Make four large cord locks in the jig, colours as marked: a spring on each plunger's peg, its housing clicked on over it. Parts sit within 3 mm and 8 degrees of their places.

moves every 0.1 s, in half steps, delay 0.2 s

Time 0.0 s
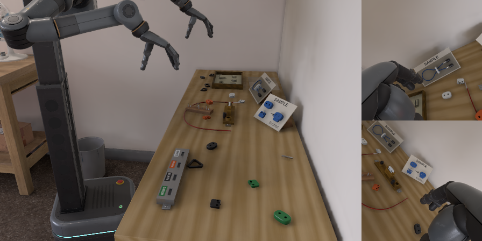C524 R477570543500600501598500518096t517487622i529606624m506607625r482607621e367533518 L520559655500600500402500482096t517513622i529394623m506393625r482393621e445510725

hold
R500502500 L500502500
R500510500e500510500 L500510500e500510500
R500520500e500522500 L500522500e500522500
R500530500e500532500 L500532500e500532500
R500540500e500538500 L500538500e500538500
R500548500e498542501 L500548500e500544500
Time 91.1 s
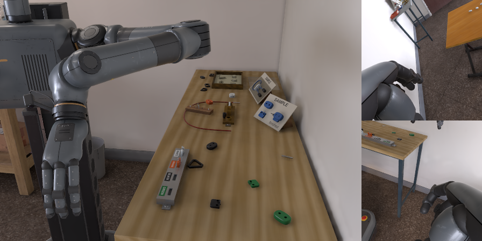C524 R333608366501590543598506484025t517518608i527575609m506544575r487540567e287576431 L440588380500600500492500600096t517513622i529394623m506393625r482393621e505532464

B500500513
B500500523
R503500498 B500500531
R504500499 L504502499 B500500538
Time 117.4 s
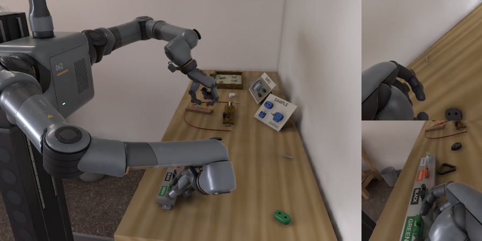C524 R488639446424564513531517594020t517521607i526572609m506544574r487540566e438577398 L518600525500600500402500522007t517471608i525439609m506456575r487460567e457544612

R507472495499502498500 L497514544503494498500i500498501m500500501
R509458489498504497500 L499520567505490497500m500500501r500500501
R507450473497508495500 L497526586505488497500
R505448455494514495500 L498530597505486497500
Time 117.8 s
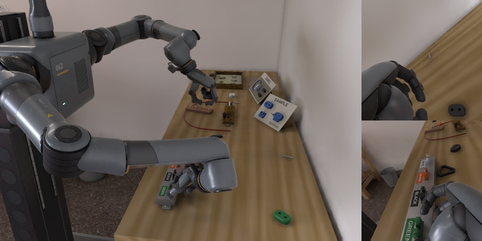C524 R489635446425564514532517593023t517519607i526574609m506544575r487540566e437574396 L518603532501600501402501519005t517469607i525439609m506456575r487460566e451542616

R500452438490520493500 L496532601507486495500
R495460425487524489500e447454450 L497532603508486494500
R493466414483528487500 L497532603507484495500
R490470411483530487500 L497530603507484495500
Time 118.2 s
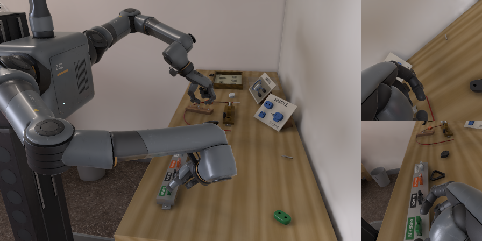C524 R490624435430569518544521588023t517519607i526574609m506544575r487540566e429566387 L518610553504600506400504509006t517469607i525438609m506456575r487460567e438534620

R490470411483528487500 L498524607507484495500
R492466413483528487500 L498518607507484495500
R492464413483528487500 L498514607509484496500
R492462413483530487500 L498514607509484496500
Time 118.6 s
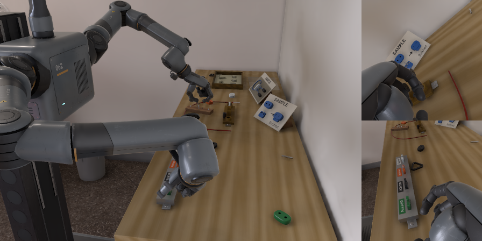C524 R489618415442578523564525573023t517519607i526574609m506544575r487540566e414557379 L518615577507599512400507497006t517469607i525438609m506456575r487460567e428527621

R492466417486528488500 L498520604507486495500
R494468426486524488500e453458492 L499530602507486495500
R494474440489520491500 L497540593507486495500
R495482459491514494500 L499546582507488495500
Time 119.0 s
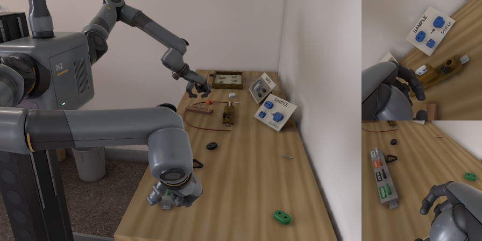C524 R488610397456586525580526554023t517519607i526574609m506544575r487540566e402548375 L518619600509598518402511486006t517469607i525438609m506456575r487460567e424523620

R498490477 L500542562505490497500
R500496490499502498500 L500534542504494499500
L500520524
L499508508502498499500
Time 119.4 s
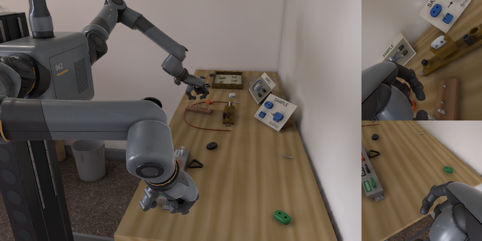C524 R487607389461589524585525546023t517519607i526574609m506544575r487540566e399545375 L517629616509597522403514478006t517469607i525438609m506456575r487460567e427526621

hold
L499498498500500500500
hold
L500500500
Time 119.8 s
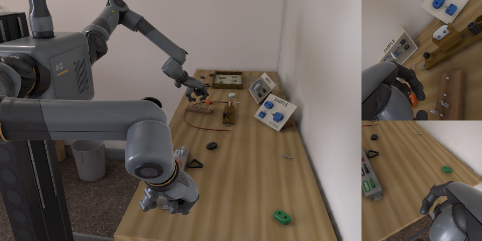C524 R487607389462589524586525545023t517519607i526574609m506544575r487540566e399545375 L517630618510597523404515477006t517469607i525438609m506456575r487460567e427527621

L500504500
L501510502
L503516505
L503520505
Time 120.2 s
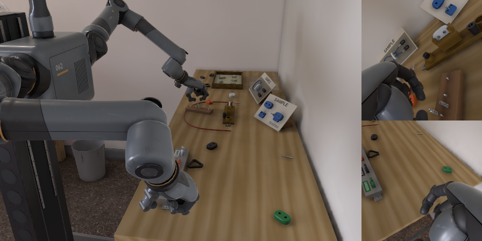C524 R487607389462589524586525545023t517519607i526574609m506544575r487540566e399545375 L517631618510597523404515478006t517469607i525438609m506456575r487460567e427528621

L502522503
L501518504
L501512504
L501508502
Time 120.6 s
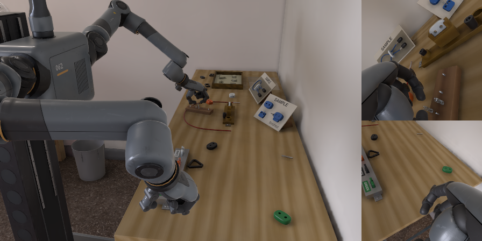C524 R487607389462589524586525545023t517519607i526574609m506544575r487540566e399545375 L518635619509597523404515478006t517469607i525438609m506456575r487460567e429530622

hold
hold
hold
L499498498
